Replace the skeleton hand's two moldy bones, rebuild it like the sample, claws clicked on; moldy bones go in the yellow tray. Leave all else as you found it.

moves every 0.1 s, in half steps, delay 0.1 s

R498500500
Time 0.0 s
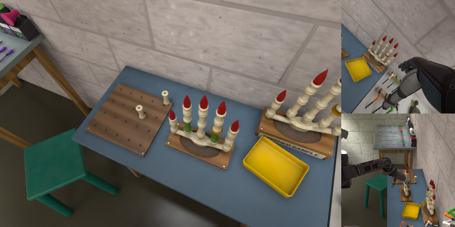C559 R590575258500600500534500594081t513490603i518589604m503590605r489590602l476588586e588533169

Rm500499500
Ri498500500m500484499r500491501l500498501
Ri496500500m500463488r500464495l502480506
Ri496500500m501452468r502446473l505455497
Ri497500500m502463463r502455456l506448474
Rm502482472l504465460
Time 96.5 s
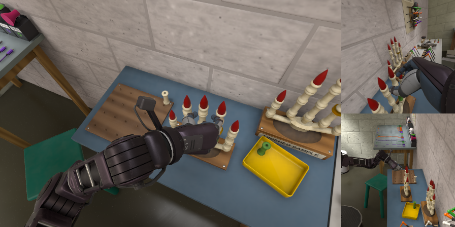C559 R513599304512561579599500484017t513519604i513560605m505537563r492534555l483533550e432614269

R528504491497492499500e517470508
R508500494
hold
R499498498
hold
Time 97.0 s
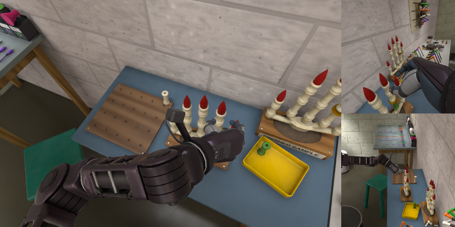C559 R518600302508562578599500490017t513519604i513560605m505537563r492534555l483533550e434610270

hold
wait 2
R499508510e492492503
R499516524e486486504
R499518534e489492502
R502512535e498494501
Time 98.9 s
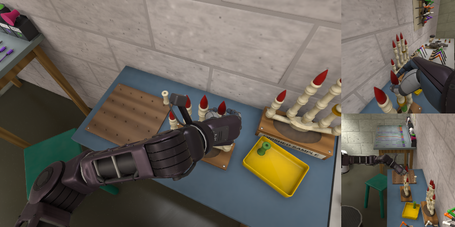C559 R519604312508562578599500490009t513524604i513555605m505536563r492534555l483533550e432608270

Rt500504500i501495500
Rt500505499i501495499
Rt502517494i503483493m500500498r500500498l500500499
Rt503527487i505473486m500500497l500500498
Rt504530485i506471484r500500497
Rt504531485i506471484m500500497l501500498
Ri506471484m500500497r500500498l501500498
Rr500500498
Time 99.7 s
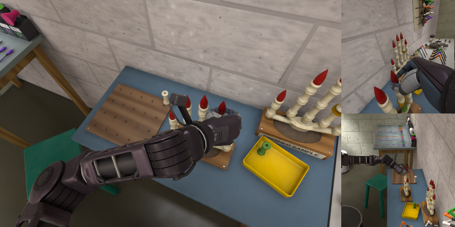C559 R519604312508562578599500490004t513527604i513551605m505537558r492534552l483533547e432608270

Rm500500497r500500498l500500498
hold
Rm500500497r500500498l500500498
R498490497
R499484496
R498474494m500501498r499501498l500501499
R498466494
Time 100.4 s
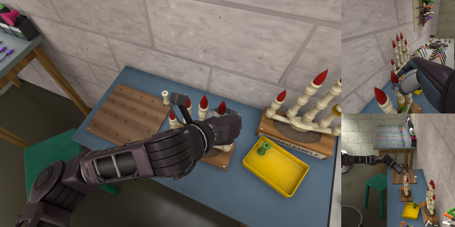C559 R519604312508562578599501490004t511527604i513550605m505537554r492534549l483533544e433606270

R498466494
R499476498
R497486499
hold
hold
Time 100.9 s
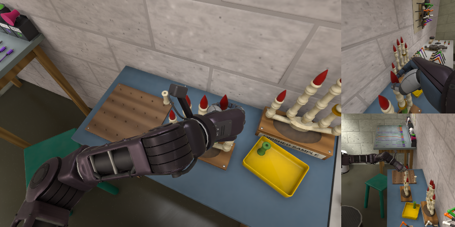C559 R519597312508562578599500490005t512527604i513550605m505538553r491535548l482534544e433603271

hold
R499498498
R497498492
R497496481t507531485r500501499l500501499
R494510466
R494534451502504499500
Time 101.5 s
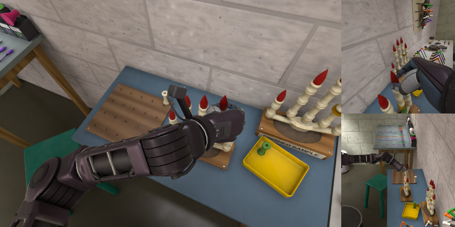C559 R519597310508562578599500490005t513527604i513550605m505538553r491535547l482534543e433604271

R493562450500508500500
R495586460500510500500
R499600477500512500500
R503606486500514500500t501530485r500501500e488594464
R504606492500514500500e498608451
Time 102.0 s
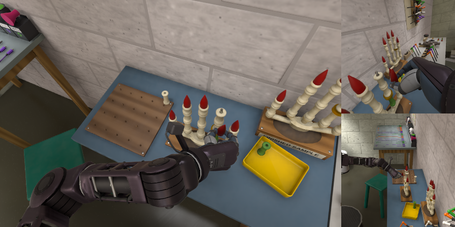C559 R519616301514561578598500482005t516527604i513551605m505538553r491535547l482535543e428621266

R507608496500512500500e504606442
R509606499500512500500e504588445
R508608502500512500500e506578443
R507608503500512500500e507570442
R506602501500510500500e506556448
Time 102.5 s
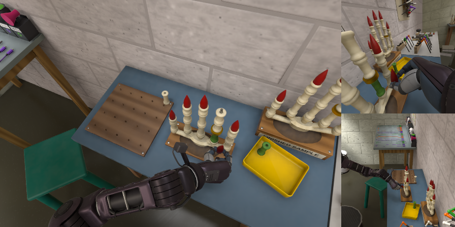C559 R521644300523562575596500471005t515527604i513551605m505538553r492536547l482535543e429643252

R504590499502508499500e503538462
R502572499
R499552498500502500500
R499530498
R499514498t500530485
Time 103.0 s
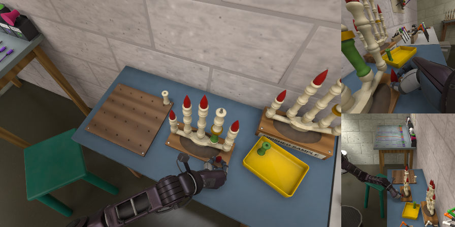C559 R522663300526561575594500467005t515527604i513551605m505538553r492536547l482535543e429649245

hold
hold
hold
Rt502516495i503484494
Rt502500500i500499500
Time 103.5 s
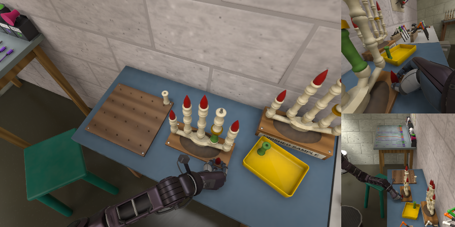C559 R523664300526561574594500467004t511527604i513551605m505538553r492536547l482535543e429649245

Rt503498500i500502500
Rt502496500i499504500
Rt501492500i500508500m500500502r500500501l500500501
Ri499508500m500501503r500500503l500499504
Rt500496500i500505500m500500505r500499503
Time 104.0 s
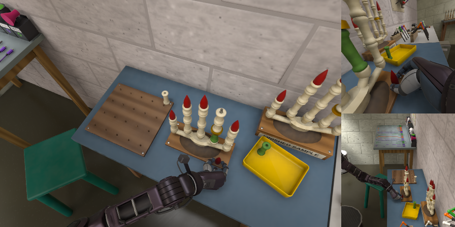C559 R523664300526561574594500467014t513521604i513557605m505538554r492536548l482535543e429649245

Rm500500505r500498506
Rt499500500m500500504l501498503
Rm500499504r500500503l501499503
Rm500499503r500500502
Rm500500501
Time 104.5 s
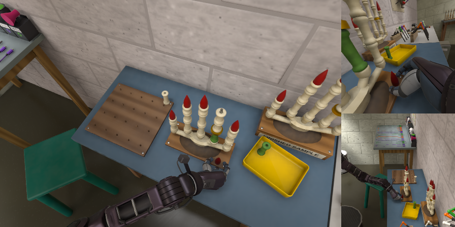C559 R523664300526561574594500467018t513518604i513560605m505537561r492534555l482533549e429649245

Rm500500501l500500501
Rr500499501
R495494489
R490486478e498516479
R486466468e503524469
R485442467e511524469
R486416483502498499500e516504494
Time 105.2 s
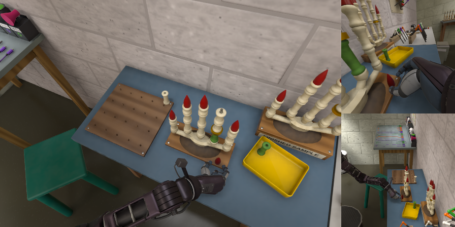C559 R521658295526561574594500466018t513518604i513560605m505537562r492533556l482532550e429653241

R488398503503496498500
R489388517504494499500
R490386521504494499500
R492388520
R492386520503496498500e515440555
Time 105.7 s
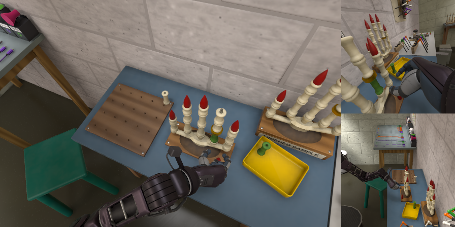C559 R518631298524559577595500470018t512518604i513560605m505537562r492533556l482532550e433645250

R492394524503494498500e514436553
R494402531503494498500e517438547
R502434542e519450533
R509468549
R510490544
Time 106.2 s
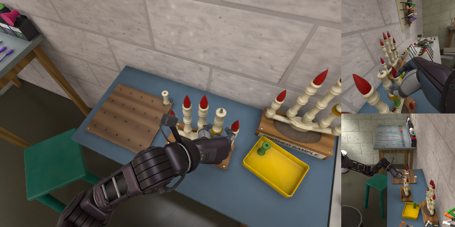C559 R518612308522558579596500473018t512518604i513560605m505537562r492533556l482532550e437631260

R507496532
R501496516
R499498506
hold
hold
hold
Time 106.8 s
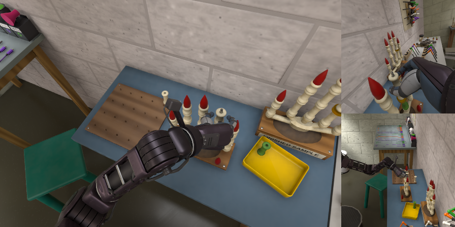C559 R519612312522558579596500473018t512518604i513560605m505537562r492533556l482532550e438629261

Rt500505500i500495500
hold
Rt500505500i500495500
Rt500504500i500495500
Rt500504500i500495500
Rt500504500i500495500
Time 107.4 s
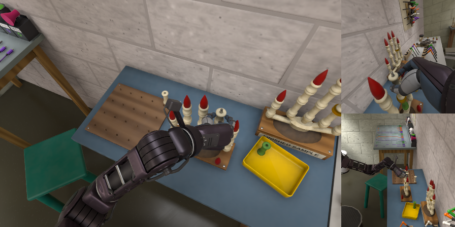C559 R519612312522558579596500473009t513524604i513554606m506537562r492533556l482532550e438629261

Rt500504500i500494500
Rt500502499i500496499
Rt500507498i501493497m500500499r500500499l500501499
Rt501512496i502489495m500500497r500500497l501500498
R499490498t501513496
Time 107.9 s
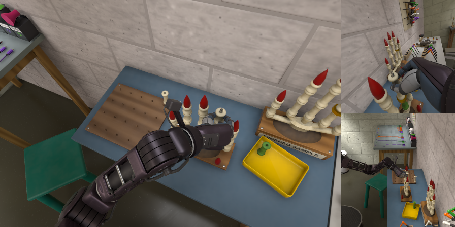C559 R519612312522558579596500473006t513525604i513550605m506537561r492533555l482533549e438629261

R499476498m500500497l501500498
R499450498m500500497r500500498l500500498
R498426497i502489497r500500498
R498420497m500500497r500500498l500500498
R498434497
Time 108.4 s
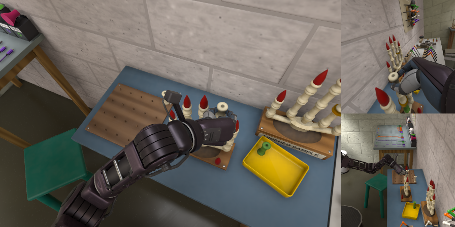C559 R519601312522558579596500473005t513526604i513551605m506537557r492533552l482533546e440621265

R499460498m500500498r500500498l500501498e500466514
R499482498m500500498r500500498
hold
hold
R493498486m500501498r500501499l500501499e488496503
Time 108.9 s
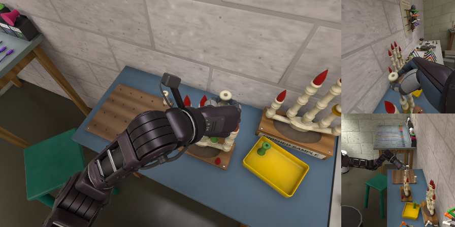C559 R519594312522558579596500473005t513526604i514550605m506537554r492533549l482534544e440616267

R486498468e468492507
R469506446e441492508
R455526436500502500500e427506503
R455560443500504500500r499501499e440552482
R467592462500504500500e474602455
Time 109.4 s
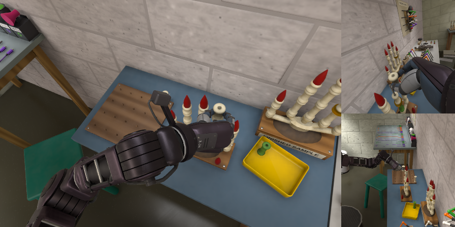C559 R514596303522557579596500473005t513526604i514550605m506538552r492534548l482535543e430615268

R481612479500504500500e502628431
R488616486e509624420
R489614491500504500500e506608415
R490616492e510596407
R491618494501504502500e509584405
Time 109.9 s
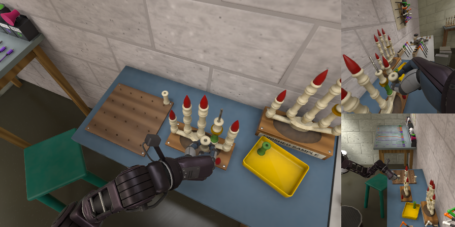C559 R509626297526557578595499469005t513526604i514550605m506538552r491535548l482535543e428648247

R494616492e509568410
R493614493500502500500e507558413
R494608494500502500500e518548416
R495592496500502500500e528536423
R498572497e533524437
